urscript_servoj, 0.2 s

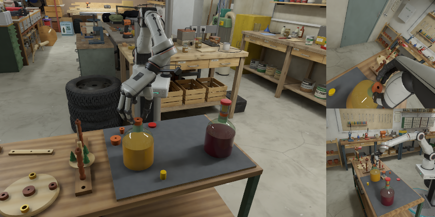R joints -17 36 71 -61 73 64, 789 101 242, 4 -1 -100, 64 -76 3, 38, tips 21 35 176, 34 94 178, 9 95 178, -14 58 88, -31 56 80. Torso joints 507. Base. Camera 1564 261 690, -89 -6 -46, -9 100 3
servoj([-0.3017, 0.6297, 1.2336, -1.0601, 1.2663, 1.1112])
rq_move(185)
set_thumb([0.021, 0.035, 0.176])
set_index([0.034, 0.094, 0.178])
set_middle([0.009, 0.095, 0.178])
set_ring([-0.014, 0.058, 0.088])
set_little([-0.031, 0.056, 0.080])
set_torso([0.507])
set_base([0.000, 0.000, 0.0000])

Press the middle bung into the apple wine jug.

servoj([-0.2956, 0.6476, 1.1645, -1.0390, 1.3424, 1.0245])
rq_move(193)
set_thumb([0.021, 0.036, 0.177])
set_index([0.034, 0.089, 0.178])
set_middle([0.009, 0.091, 0.178])
set_ring([-0.014, 0.057, 0.094])
set_little([-0.030, 0.056, 0.085])
